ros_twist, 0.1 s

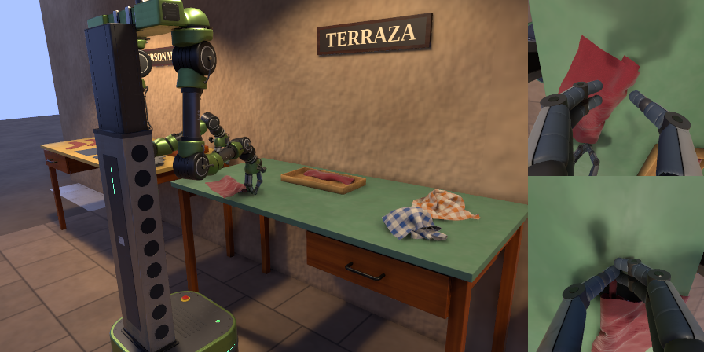R 413 -135 817, 0 0 -100, -100 -2 0, 0, tips 0 -4 145, 12 6 146, -12 6 146. L 457 141 903, 0 1 -100, 99 11 0, 37, tips 0 28 146, 12 -27 147, -12 -26 146. Base. Camera -742 -1417 1355, 67 70 -26, 72 -70 -4

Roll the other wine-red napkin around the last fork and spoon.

right_twist: {linear: {x: 0.002, y: 0.032, z: -0.001}, angular: {x: 0.00, y: 0.00, z: 0.00}}
right_gripper: {position: 0.000}
right_thumb: {thumb_x: 0.000, thumb_y: 0.000, thumb_z: 0.000}
right_index: {index_x: 0.000, index_y: 0.000, index_z: 0.000}
right_middle: {middle_x: 0.000, middle_y: 0.000, middle_z: 0.000}
left_twist: {linear: {x: 0.000, y: 0.000, z: 0.000}, angular: {x: 0.00, y: 0.00, z: 0.00}}
left_gripper: {position: 0.037}
left_thumb: {thumb_x: 0.000, thumb_y: 0.000, thumb_z: 0.000}
left_index: {index_x: 0.000, index_y: 0.000, index_z: 0.000}
left_middle: {middle_x: 0.000, middle_y: 0.000, middle_z: 0.000}
cmd_vel: {linear: {x: 0.000, y: 0.000}, angular: {z: 0.00}}
